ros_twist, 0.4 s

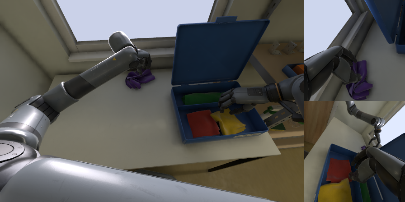R 429 -244 943, 0 15 -99, 15 98 15, 22, tips 17 27 123, 25 66 124, 6 66 125, -14 66 121. L 624 143 925, 1 -1 -100, -92 38 -1, 40, tips 17 -18 123, 26 -75 124, 6 -75 124, -15 -75 121. Base. Head 10 56. Camera 120 12 1397, 55 10 -83, 17 -99 0

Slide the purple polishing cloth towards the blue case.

right_twist: {linear: {x: 0.007, y: 0.045, z: 0.008}, angular: {x: 0.04, y: 0.11, z: -0.60}}
right_gripper: {position: 0.022}
right_thumb: {thumb_x: 0.000, thumb_y: 0.000, thumb_z: 0.000}
right_index: {index_x: 0.000, index_y: 0.000, index_z: 0.000}
right_middle: {middle_x: 0.000, middle_y: 0.000, middle_z: 0.000}
right_ring: {ring_x: 0.000, ring_y: 0.000, ring_z: 0.000}
left_twist: {linear: {x: -0.011, y: 0.037, z: -0.009}, angular: {x: -0.02, y: -0.06, z: -0.13}}
left_gripper: {position: 0.041}
left_thumb: {thumb_x: 0.000, thumb_y: 0.000, thumb_z: 0.000}
left_index: {index_x: 0.000, index_y: 0.000, index_z: 0.000}
left_middle: {middle_x: 0.000, middle_y: 0.000, middle_z: 0.000}
left_ring: {ring_x: 0.000, ring_y: 0.000, ring_z: 0.000}
cmd_vel: {linear: {x: 0.000, y: 0.000}, angular: {z: 0.000}}
head: {pan: 0.00, tilt: 0.00}
